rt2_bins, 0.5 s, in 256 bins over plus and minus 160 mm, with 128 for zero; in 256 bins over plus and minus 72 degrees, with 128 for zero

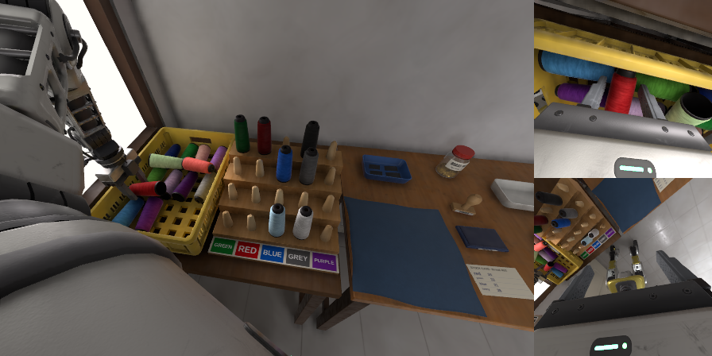R 396 -73 571, 0 0 -100, 0 -100 0, 110. L 224 620 67, 4 -9 -100, 90 43 0, 56. Base. Head 34 48. Camera 106 44 584, 56 37 -74, 56 -83 0

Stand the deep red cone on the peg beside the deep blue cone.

0 128 128 128 128 128 128 0 129 128 139 128 128 130 182 128 128 128 128 128
